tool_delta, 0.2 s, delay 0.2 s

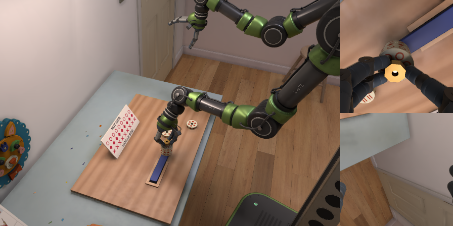R 80 717 1341, -57 76 32, -66 -65 37, 126, tips 0 -75 146, 12 74 147, -12 74 147. L 18 979 877, 1 100 0, -86 0 -51, 18, tips 0 18 145, 12 -17 146, -12 -17 146. Base. Camera 1083, 2 68 73, 100 -3 0

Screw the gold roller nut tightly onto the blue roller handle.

R500500500500500500500 L500500500499500599498i500500500m500500500 B500500500
